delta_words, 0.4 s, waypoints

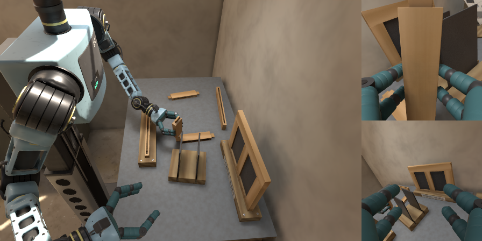R -75 523 232, 75 15 64, 58 30 -75, 59, tips 19 -38 131, 19 38 131, -19 38 131, -19 -38 131. L 1 749 686, 81 18 -56, -59 31 -74, 37, tips 19 26 130, 19 -28 130, -19 -27 130, -19 26 130. Base. Camera 880, 2 71 70, 100 -3 0

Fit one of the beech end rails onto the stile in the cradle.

R left 1 open 1t500500500i500500500m500500500r500500500 L left 86 up 21 near 57 tipnear 16 ccw 23 tipright 9 close 15t500475491i500540481m500540481r500461481 B500500500
